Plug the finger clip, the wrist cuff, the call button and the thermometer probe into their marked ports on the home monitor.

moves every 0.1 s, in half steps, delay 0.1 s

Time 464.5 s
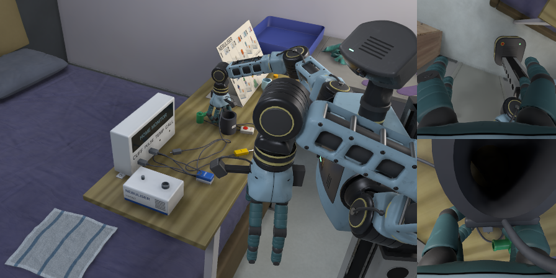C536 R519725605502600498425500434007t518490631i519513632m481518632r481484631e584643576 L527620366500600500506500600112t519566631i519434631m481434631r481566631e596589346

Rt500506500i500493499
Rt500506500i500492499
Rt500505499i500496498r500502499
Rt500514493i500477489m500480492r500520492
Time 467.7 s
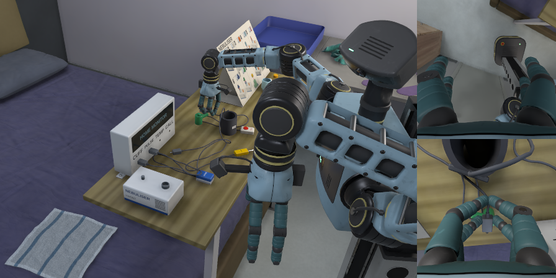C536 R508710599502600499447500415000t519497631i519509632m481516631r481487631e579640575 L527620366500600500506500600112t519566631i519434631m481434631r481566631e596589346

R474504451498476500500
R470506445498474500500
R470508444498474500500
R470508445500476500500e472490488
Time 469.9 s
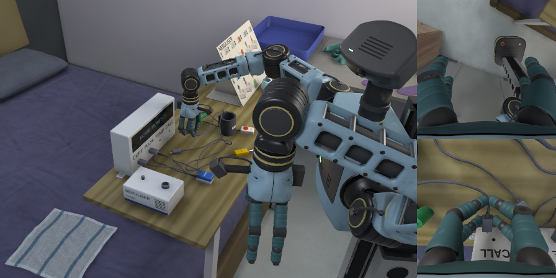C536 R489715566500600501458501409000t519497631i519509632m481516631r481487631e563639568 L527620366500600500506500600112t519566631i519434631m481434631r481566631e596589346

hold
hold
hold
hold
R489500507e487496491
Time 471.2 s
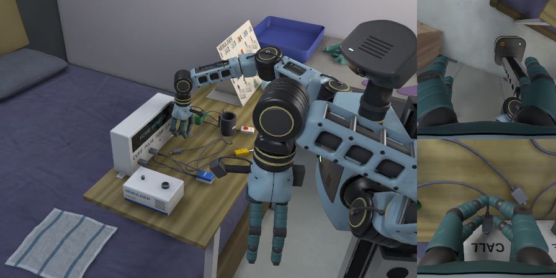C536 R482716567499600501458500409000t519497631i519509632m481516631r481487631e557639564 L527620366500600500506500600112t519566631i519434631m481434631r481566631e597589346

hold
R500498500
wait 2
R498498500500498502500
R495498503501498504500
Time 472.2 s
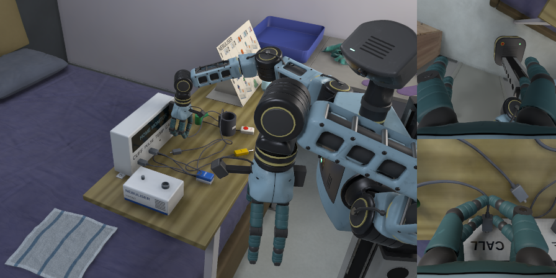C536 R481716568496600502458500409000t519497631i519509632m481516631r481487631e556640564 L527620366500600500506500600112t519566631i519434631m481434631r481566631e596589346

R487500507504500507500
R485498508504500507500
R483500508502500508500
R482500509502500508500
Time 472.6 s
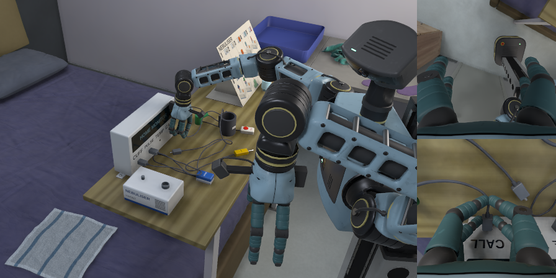C536 R481716568494600503458500409000t519497631i519509632m481516631r481487631e557640564 L527620365500600500506500600112t519566631i519434631m481434631r481566631e596589346

hold
hold
hold
hold
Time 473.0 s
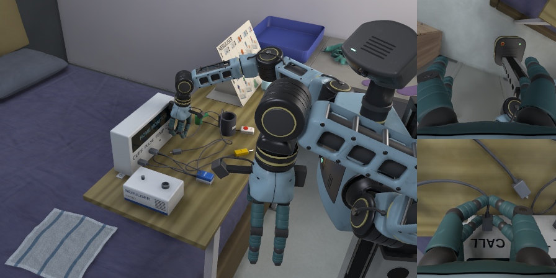C536 R480717569492600503458500409000t519497631i519509632m481516631r481487631e557640564 L527620366500600500506500600112t519566631i519434631m481434631r481566631e596589346

R494496501t500525481i500458466m500459471r500539471
R498496500t500506493i500479486m500477488r500521488
R500496500t500483500i500508498m500503499r500494499
Rt500475501i500521499m500513500r500484500
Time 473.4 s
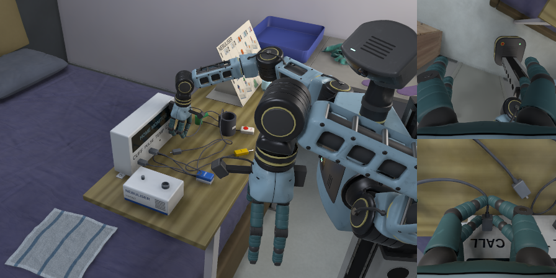C536 R480717568492600503458500409000t518493629i519507630m481516631r481485630e558640564 L527620366500600500506500600112t519566631i519434631m481434631r481566631e596589346

Rt500473501i500526500m500516500r500483500
Rt500484501i500519501
Rt500496500i500507500m500506500r500495500
Rm500501500
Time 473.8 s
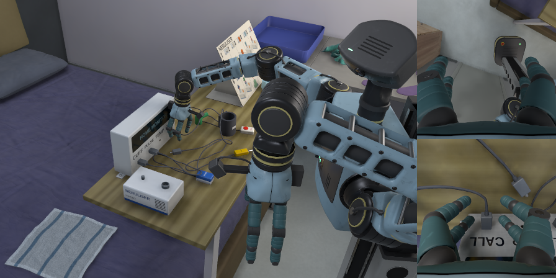C536 R479716569491600504458500409045t519469631i519530631m481530631r481470631e558639565 L526620366500600500506500600112t519566631i519434631m481434631r481566631e596589346

Rm500499500
hold
hold
R508484492500492500500t500505500i500496500m500495500r500504500
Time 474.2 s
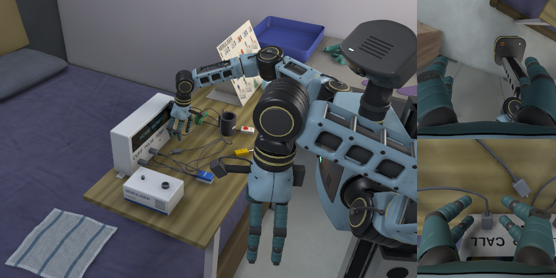C536 R480716569491600504458500409043t519470631i519530631m481530631r481470631e558639565 L526620366500600500506500600112t519566631i519434631m481434631r481566631e596589346

R515470486501484498500
R520466479501472496500t500505500i500496500r500504500
R519474475500464492500t500504500i500496500m500495500r500504500
R514484472500458492500i500496500r500504500
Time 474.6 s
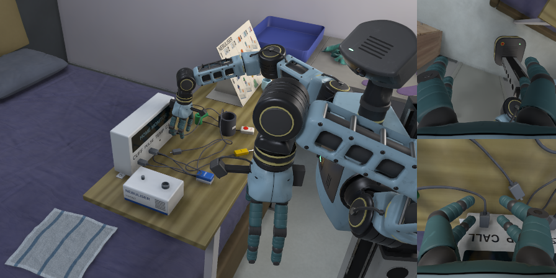C536 R482712566492600503469501405034t519476631i519526631m481525631r481474631e560638566 L527620366500600500506500600112t519566631i519434631m481434631r481566631e597589346

R511492469498456490500t500501500i500500501m500499500r500500501
R510496465498454490500t500507498i500490498m500490497r500509498
R509498463498454490500t500501500i500498500m500499500r500502500
R510500465500452492500t500506499i500491498m500491498r500510498e487492491
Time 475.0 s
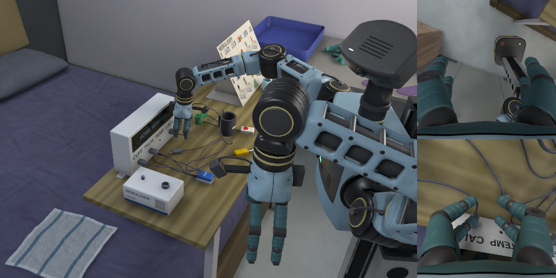C536 R483712561497600501492501400023t519481630i519520630m481518630r481480630e559638566 L526620366500600500506500600112t519566631i519434631m481434631r481566631e596589346

R511502469500452492500t500497501i500502501m500504501r500498501
R509504471500454492500
R509510471498458492500
R507524471499470494500
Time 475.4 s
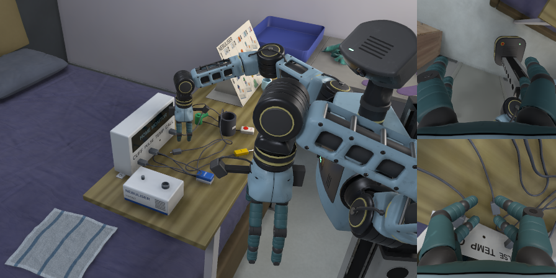C536 R484712556501600501517501401026t519479631i519521631m481521630r481479631e558637564 L527620366500600500506500600112t519566631i519434631m481434631r481566631e596589346

R507536471
R507534478
hold
hold
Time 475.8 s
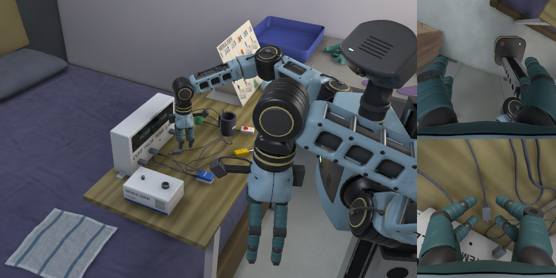C536 R485717553503600501524500403027t519478631i519522631m481522631r481478631e556639563 L527620366500600500506500600112t519566631i519434631m481434631r481566631e596589346

hold
hold
R502512501
R502524501500502500500
R502534501
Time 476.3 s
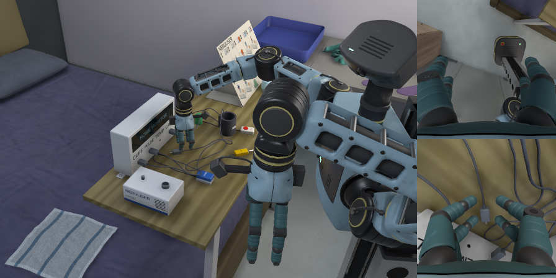C536 R485718553503600501524500403027t519478631i519522631m481522631r481478631e556640563 L527620366500600500506500600112t519566631i519434631m481434631r481566631e596589346

R502534501
R504530501500502502500
R504526501
R504518499
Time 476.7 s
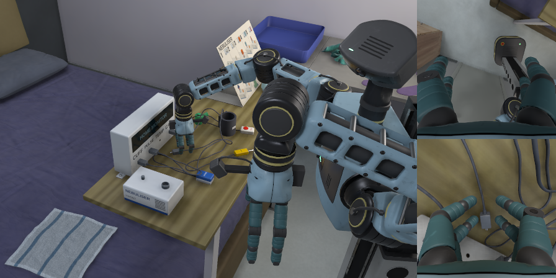C536 R485723553502600501523500403027t519478631i519522631m481522631r481478631e555642563 L527620366500600500506500600112t519566631i519434631m481434631r481566631e596589346

hold
hold
hold
hold
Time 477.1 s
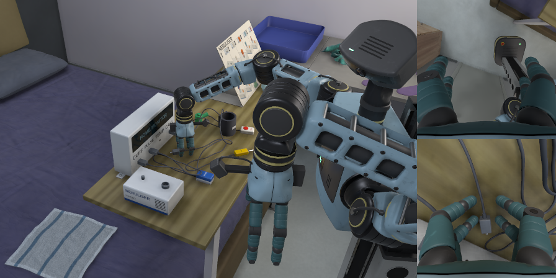C536 R486725553502600501523500403027t519478631i519522631m481522631r481478631e555642563 L527620366500600500506500600112t519566631i519434631m481434631r481566631e596589346

Rt500505500i500495500m500496500r500505500
R500498500
Ri500495500
Rt500505500i500495500m500496500r500505500
Rt500505500i500495500m500496500r500505500
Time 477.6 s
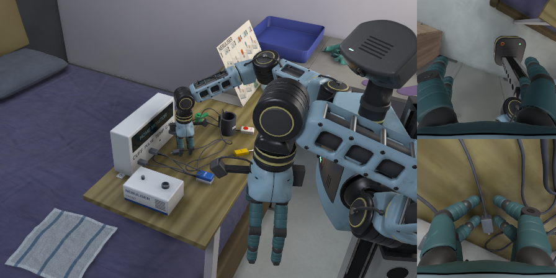C536 R485725553502600501523500403017t519484631i519516631m481518631r481483631e555642563 L527620366500600500506500600112t519566631i519434631m481434631r481566631e596589346

Ri500495500r500505500
Rt500505500i500495500m500501500r500500499
R502500500t500505500i500495500r500499499
Rt500505500i500495500m500501500
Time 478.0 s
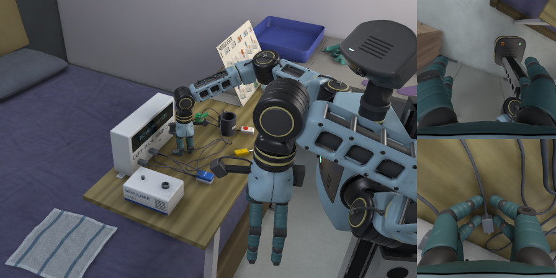C536 R485725553502600501523500403005t519489631i519511631m481519631r481484631e555642563 L527620366500600500506500600112t519566631i519434631m481434631r481566631e596589346

Rt500505500i500495500
Rt500505500i500495500
Rt500505500i500494500
Rt500506499i500493499r500499500
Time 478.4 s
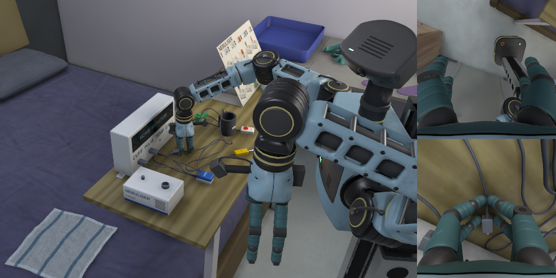C536 R485725553502600501523500403000t519493632i519508632m481519631r481483631e555642563 L527620366500600500506500600112t519566631i519434631m481434631r481566631e596589346

Rt500503499i500496499
Rt500515492i500479488m500481493r500518493
Rt500526483i500463473m500464480r500535480
Rt500534475i500455458m500456468r500543468
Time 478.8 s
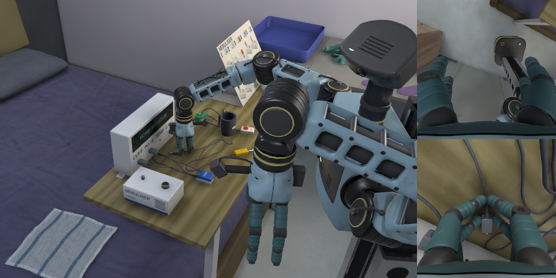C536 R485725553502600501523500403000t519494632i519507632m481516630r481486630e555642563 L527620366500600500506500600112t519566631i519434631m481434631r481566631e596589346

Rt499533476i500455459r500541469
hold
Rt499530478i500457460
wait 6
R501474498
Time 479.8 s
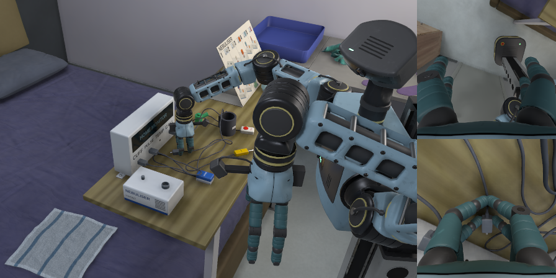C536 R485725553502600501523500403000t519497630i519506632m481515630r481487630e555642563 L527620366500600500506500600112t519566631i519434631m481434631r481566631e596589346

R501452496500502500500
R500446492500514500500
R500456490500526500500e502478500
R499472488500538502500
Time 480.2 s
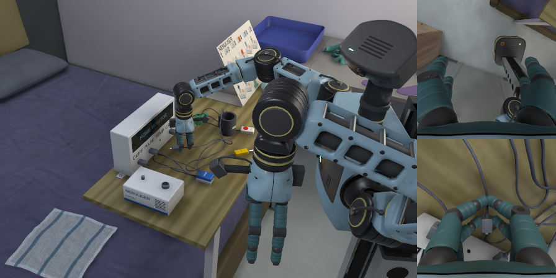C536 R485719552502600501517500402000t519497630i519506632m481515630r481486630e556640564 L527620366500600500506500600112t519566631i519434631m481434631r481566631e596589346

R497482486500544502500
R497490486500548502500
R497494486500548502500
R499496486499550502500
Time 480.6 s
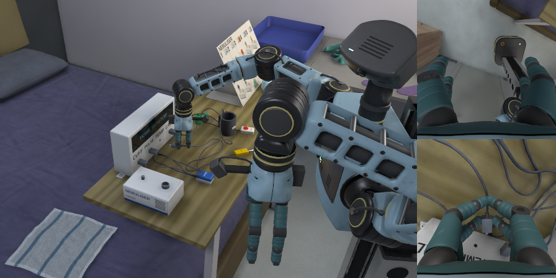C536 R485717550501600501494501400000t519497630i519506632m481515630r481486630e556638563 L527620366500600500506500600112t519566631i519434631m481434631r481566631e596589346

R497496488499550502500
R498496490499550502500
R496498491500546502500
R488498493500538502500
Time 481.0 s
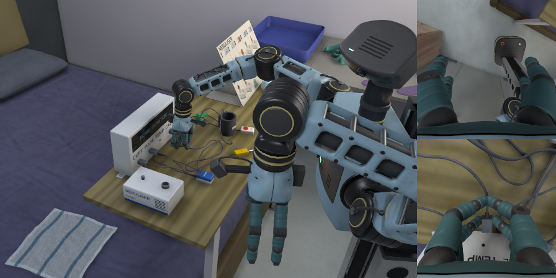C536 R484716549500600500468500405000t519497630i519506632m481515630r481486630e556638563 L527620366500600500506500600112t519566631i519434631m481434631r481566631e596589346

R480498495500526502500
R481498498
hold
hold
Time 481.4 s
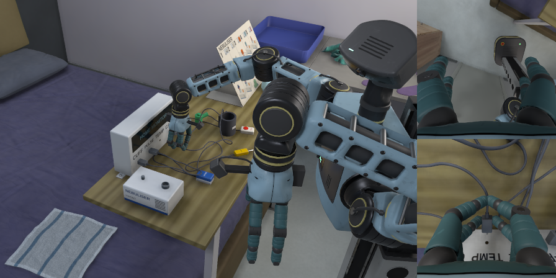C536 R481716548499600500458500409000t519497630i519506632m481515630r481486630e554639562 L527620366500600500506500600112t519566631i519434631m481434631r481566631e596589346

hold
hold
R489498507e487498489
R476500512500498502500e477500481
R469500516
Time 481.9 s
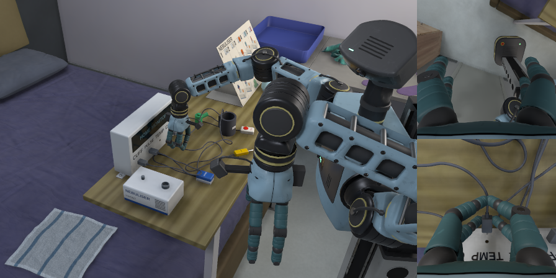C536 R479716549499600500457500409000t519497630i519506632m481515630r481486630e552639560 L527620366500600500506500600112t519566631i519434631m481434631r481566631e596589346

R471500515500496502500
R477498514
R480498511
R487498507
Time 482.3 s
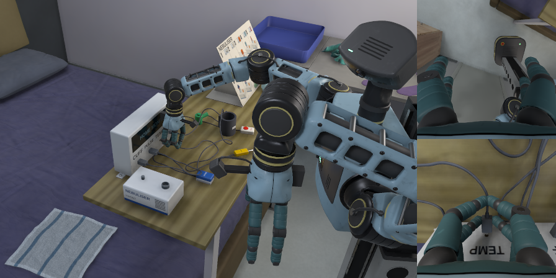C536 R475717551499600500459500409000t519497630i519506632m481515630r481486630e549640557 L527620366500600500506500600112t519566631i519434631m481434631r481566631e596590346

hold
hold
hold
hold
R499500502
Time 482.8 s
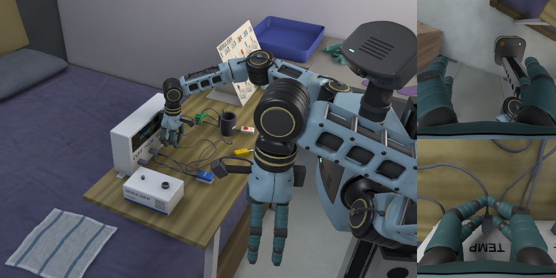C536 R474717551499600500459500409000t519497630i519506632m481515630r481486630e548640556 L527620366500600500506500600112t519566631i519434631m481434631r481566631e596589346

R499502504
hold
hold
hold
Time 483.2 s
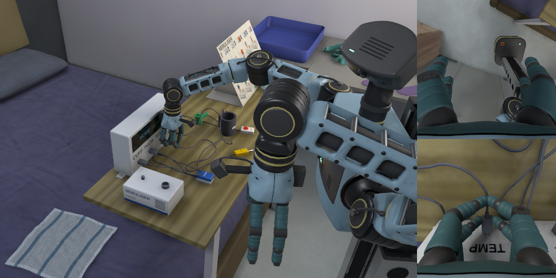C536 R474717551499600500459500409000t519497630i519506632m481515630r481487630e548640556 L527620366500600500506500600112t519566631i519434631m481434631r481566631e596589346

R499498502502502501500
R497498503503502503500
R497498503503502505500
R497500503503500505500
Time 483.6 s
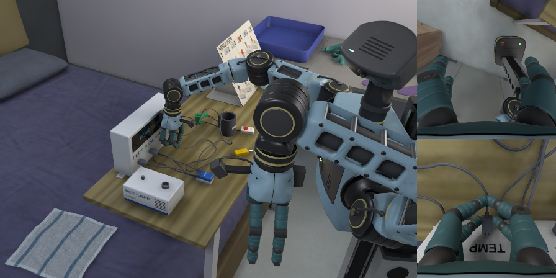C536 R474717551498600501459500409000t519497630i519506632m481515630r481487630e549640557 L527620366500600500506500600112t519566631i519434631m481434631r481566631e596589346

R497500503501500506500
R497500503501500506500
R497498503502500508500
R497498503504500507500
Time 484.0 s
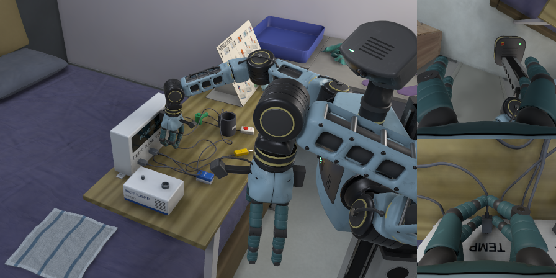C536 R474717552495600502459500409000t519497630i519506632m481515630r481486630e549640557 L527620366500600500506500600112t519566631i519434631m481434631r481566631e596589346

hold
R497498503
hold
hold
R491498506501500504500
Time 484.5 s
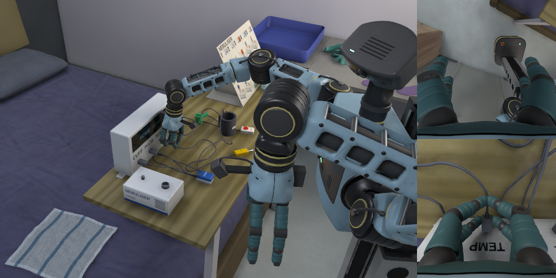C536 R474717552493600503459500409000t519497630i519506632m481515630r481486630e550640558 L527620366500600500506500600112t519566631i519434631m481434631r481566631e596589346

R486500510501500506500
R480500511502500508500
R477500514
R479500513503502505500
R484502510
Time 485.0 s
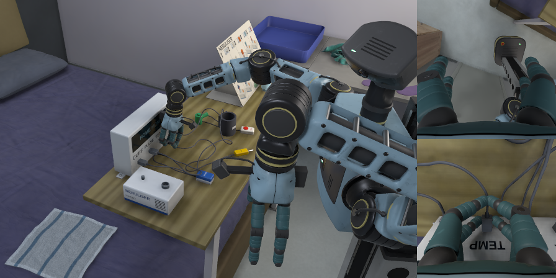C536 R472717552491600504459500409000t519497630i519506632m481515630r481487630e549640557 L527620365500600500506500600112t519566631i519434631m481434631r481566631e596589346

hold
R486502510501500504500
hold
hold
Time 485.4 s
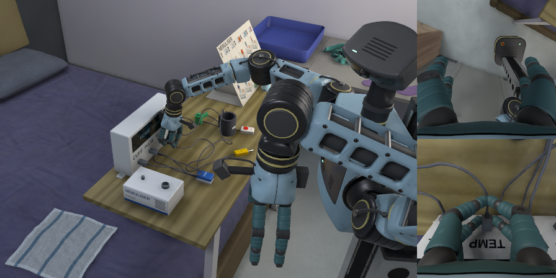C536 R472717552491599505459501409000t519497630i519506632m481515630r481487630e549640557 L528620365500600500506500600112t519566631i519434631m481434631r481566631e596589346

R493500506t500528479i500457461m500459469r500540470
R500498502t500518488i500469476m500468481r500530482
R500498500t500494498i500497494m500492495r500506496
Rt500477501i500520499m500511500r500487501
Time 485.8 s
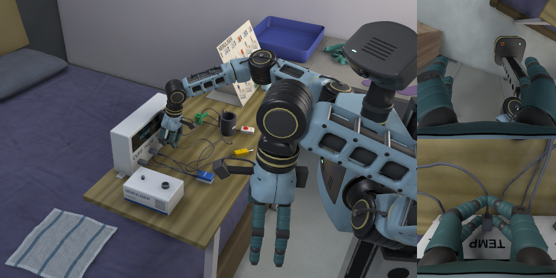C536 R472717552490599505459500409000t519496630i519506631m481515630r481486630e550640558 L527620365500600500506500600112t519566631i519434631m481434631r481566631e596589346

Rt500474501i500525500m500515500r500484501
Rt500476501i500525501m500516501r500483501
R506498499t500491500i500512501m500509501r500491501
Rt500499500m500502500r500497500
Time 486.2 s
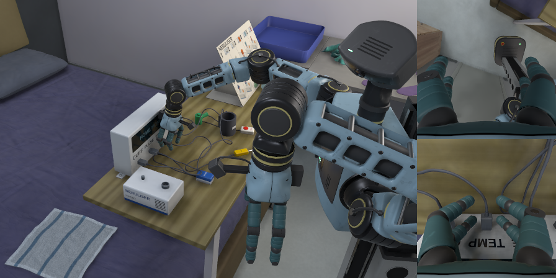C536 R471717552490599505459500409038t519471631i519526631m481527630r481473631e550639559 L526620366500600500506500600112t519566631i519434631m481434631r481566631e596589346

Rm500499500r500501500
Rt500502500r500501500
Ri500499500
hold
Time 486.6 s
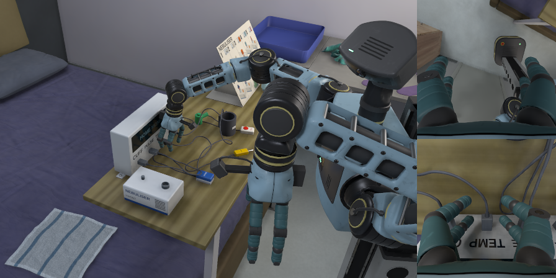C536 R472717552489599505459500409043t519470631i519530631m481529631r481470631e551639559 L527620366500600500506500600112t519566631i519434631m481434631r481566631e596590346

hold
R508476498t500493500i500507500m500507500r500494500
R513450495t500488500i500512500m500512500r500488500
R515420492500500502500e522462515
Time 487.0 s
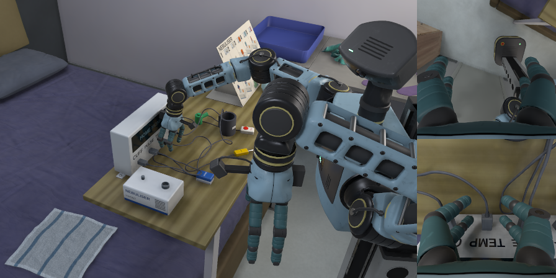C536 R473715552489599505459500409053t519465631i519534631m481534631r481466631e552638560 L526620366500600500506500600112t519566631i519434631m481434631r481566631e596590346

R517400492501502504500
R511382493504502509500r500497500
R505370497505504513500
R502364500508502515500
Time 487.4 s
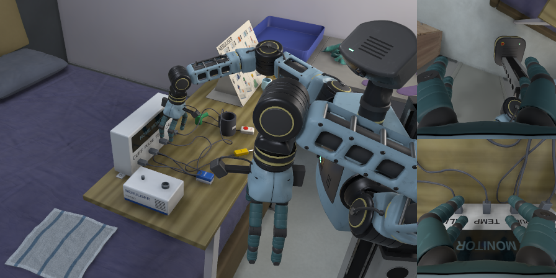C536 R474701551486599506458500409065t519459631i519541631m481541631r481459631e555633562 L527620366500600500506500600112t519566631i519434631m481434631r481566631e597589346

R500366500508502515500e527456508
R500382500507502513500
R498406500505502511500
R500438498504502507500
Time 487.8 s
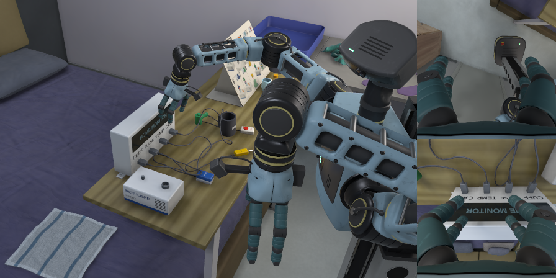C536 R474681551479597510457500410066t519459631i519541631m481541631r481459631e560627564 L527620366500600500506500600112t519566631i519434631m481434631r481566631e596589346

hold
hold
hold
hold
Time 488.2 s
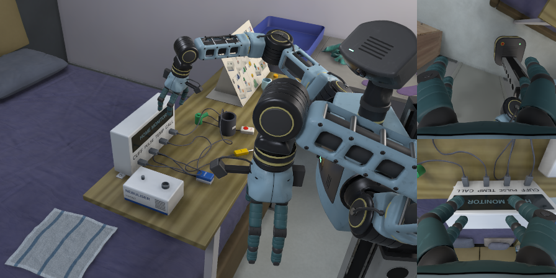C536 R473675551477597511457500410066t519459631i519541631m481541631r481459631e561625564 L527620366500600500506500600112t519566631i519434631m481434631r481566631e596589346

hold
hold
hold
hold
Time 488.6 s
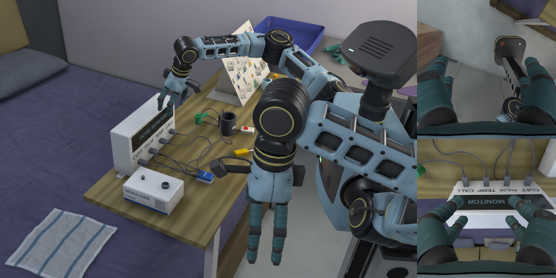C536 R473675551477597511457500410066t519459631i519541631m481541631r481459631e561625564 L527620366500600500506500600112t519566631i519434631m481434631r481566631e596589346

hold
hold
hold
hold
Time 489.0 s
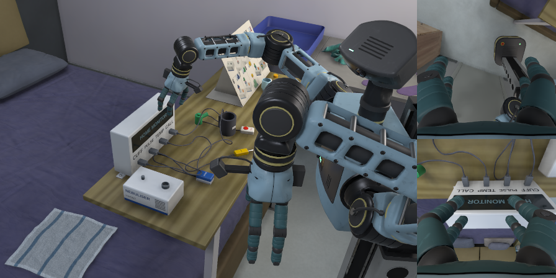C536 R473675551477597511457500410066t519459631i519541631m481541631r481459631e561625564 L527620366500600500506500600112t519566631i519434631m481434631r481566631e596589346

done
